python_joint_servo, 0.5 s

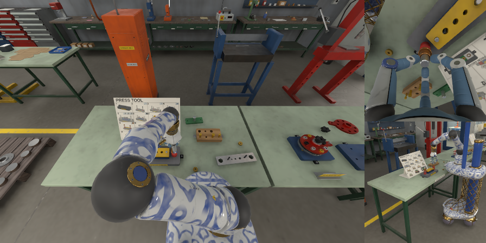R joints -97 46 -81 125 54 62 -29, 355 202 985, -1 0 -100, 97 25 -1, 26, tips 0 -21 145, 18 10 145, -18 11 146. Torso joints 583. Base. Head 0 50. Camera 17 151 1603, 65 0 -76, 0 -100 0
arm.servo_j([-1.688, 0.795, -1.419, 2.174, 0.936, 1.077, -0.502])
arm.gripper.move(0.026)
arm.move_thumb(0.000, -0.021, 0.145)
arm.move_index(0.018, 0.010, 0.145)
arm.move_middle(-0.018, 0.011, 0.146)
torso.move(0.583)
base.move(0.000, 0.000, 0.000)
head.move(0.001, 0.869)

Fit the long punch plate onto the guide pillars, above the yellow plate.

arm.servo_j([-1.748, 0.670, -1.686, 2.199, 0.728, 1.168, -0.542])
arm.gripper.move(0.032)
arm.move_thumb(0.000, -0.023, 0.147)
arm.move_index(0.020, 0.011, 0.146)
arm.move_middle(-0.021, 0.012, 0.147)
head.move(-0.001, 0.869)
